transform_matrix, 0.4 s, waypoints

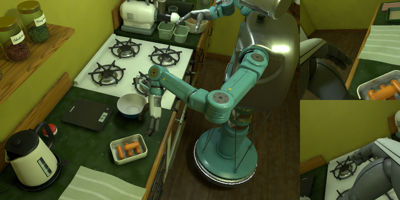R 393 33 321, 38 80 -46, 89 -46 -6, 96, tips 15 -12 123, 21 106 124, 4 106 125. L 432 564 152, 35 32 -88, 63 -77 -3, 78, tips 15 0 124, 21 -93 126, 4 -93 125. Camera 191 1178 982, 23 -66 -72, -95 -32 -1
right matrix: 0.257 0.888 0.381 0.393 0.381 -0.456 0.804 0.033 0.888 -0.061 -0.455 0.321; gripper: 0.096; thumb: 0.015 -0.012 0.123; index: 0.021 0.106 0.124; middle: 0.004 0.106 0.125
left matrix: 0.689 0.634 0.350 0.432 0.547 -0.772 0.323 0.564 0.475 -0.031 -0.879 0.152; gripper: 0.078; thumb: 0.015 0.000 0.124; index: 0.021 -0.093 0.126; middle: 0.004 -0.093 0.125

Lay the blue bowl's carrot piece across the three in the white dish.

right matrix: 0.257 0.888 0.381 0.393 0.381 -0.456 0.805 0.033 0.888 -0.061 -0.455 0.321
left matrix: 0.691 0.635 0.347 0.430 0.548 -0.772 0.321 0.563 0.471 -0.032 -0.881 0.153; middle: 0.004 -0.094 0.125
